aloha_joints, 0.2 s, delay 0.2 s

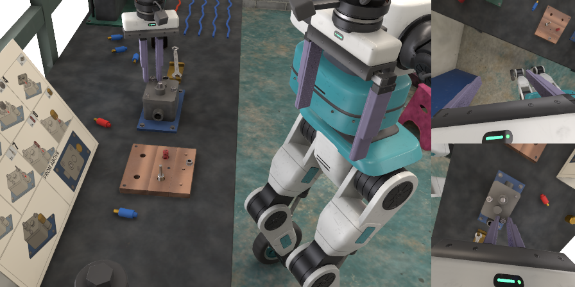R joints 92 54 -87 105 -88 94 152, 450 -261 86, 0 0 -100, 98 -20 0, 22. L joints -24 125 53 103 127 -103 41, 370 310 305, 0 0 -100, 0 -100 0, 128. Torso joints 341. Base. Camera 802 740 727, -37 -68 -63, -90 44 6
[-0.422, 2.182, 0.925, 1.801, 2.220, -1.794, 0.707, 1.00, 1.608, 0.951, -1.526, 1.839, -1.529, 1.634, 2.658, 0.17, 0.341, 0.000, 0.000, 0.000]

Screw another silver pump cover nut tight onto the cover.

[-0.421, 2.181, 0.925, 1.801, 2.220, -1.794, 0.707, 1.00, 1.607, 0.949, -1.510, 1.836, -1.524, 1.651, 2.353, 0.21, 0.341, 0.000, 0.000, 0.000]
